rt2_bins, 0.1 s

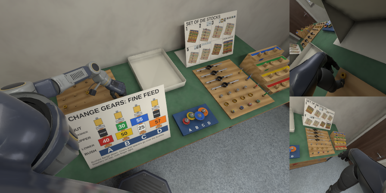R 432 -401 451, 0 0 -100, 100 0 0, 96, tips 15 -12 123, 21 106 124, 4 106 125, -13 107 122, -28 104 102. L 456 341 49, 0 0 -100, -30 95 0, 17, tips 15 -24 124, 15 -69 125, 6 -43 74, -10 -40 66, -21 -39 60. Base. Head 24 56. Camera 99 28 738, 52 23 -83, 40 -92 0

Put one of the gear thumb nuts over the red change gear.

0 128 128 128 128 128 128 0 128 128 128 128 128 128 128 128 128 128 128 128 128 128 128 128 128 124 128 129 126 209 128 128 128 128 128 128 128 128 128 128 128 128 128 128 128 128 128 128 128 128
